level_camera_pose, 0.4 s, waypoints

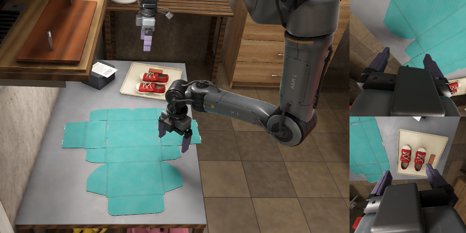R -67 715 1287, -5 100 -3, -18 2 98, 94. L 63 843 838, 0 100 0, -76 0 65, 94. Base. Camera 964, 5 66 75, 100 -8 0
R483679572495600497482502598094 L516711460500600500424500565094 B500500500

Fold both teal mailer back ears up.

R472702544496600495452502588094 L516711459
